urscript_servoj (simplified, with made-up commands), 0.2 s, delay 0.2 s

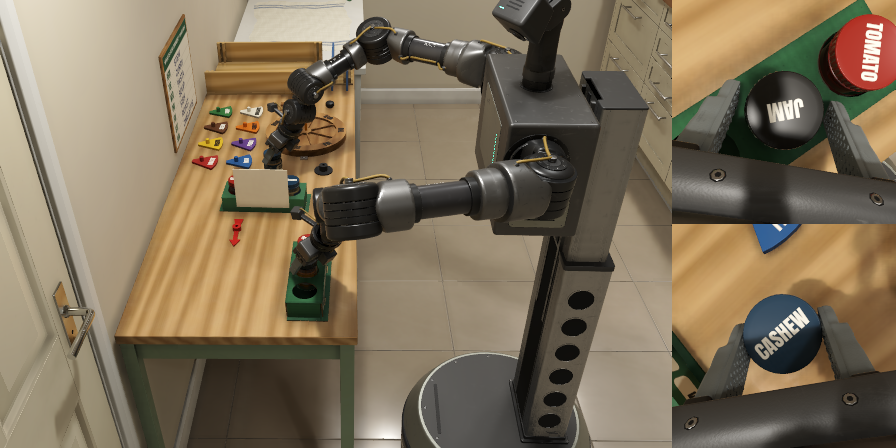R joints 92 38 -120 74 -51 -19 -25, 694 -434 69, 45 -25 -86, -48 -88 0, 53. L joints 96 23 -123 109 -34 -23 -57, 548 76 73, 37 -36 -85, -70 -72 0, 68. Torso joints 737. Base. Camera 402 1383 1141, 5 -81 -59, -100 -5 -1
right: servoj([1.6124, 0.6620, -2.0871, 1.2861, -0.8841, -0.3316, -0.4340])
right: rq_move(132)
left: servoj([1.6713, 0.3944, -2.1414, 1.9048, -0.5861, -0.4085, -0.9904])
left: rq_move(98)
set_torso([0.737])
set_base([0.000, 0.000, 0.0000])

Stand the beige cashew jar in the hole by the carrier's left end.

right: servoj([1.6648, 0.6752, -2.0698, 1.3435, -0.9458, -0.3341, -0.4114])
right: rq_move(156)
left: servoj([1.7272, 0.4358, -2.1302, 1.9960, -0.6274, -0.4152, -0.9445])
set_base([0.000, 0.000, -0.0002])
